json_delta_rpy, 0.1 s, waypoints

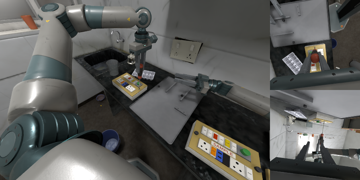R 656 77 1036, -17 98 0, -98 -17 0, 46. L 555 291 1072, 0 0 -100, -98 21 0, 29. Base. Camera 124 46 1387, 59 39 -71, 55 -84 0

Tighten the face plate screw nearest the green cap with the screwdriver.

{"right": {"position": {"x": -0.1, "y": 0.2, "z": 0.4}, "rotation": {"roll": -0.3, "pitch": -0.2, "yaw": -0.2}}, "left": {"position": {"x": -0.3, "y": 1.1, "z": -6.8}, "rotation": {"roll": -0.1, "pitch": 0.0, "yaw": -16.7}, "grip": 0.15}, "base": {"forward": -0.1, "left": 0.0, "turn_left": 0.0}}
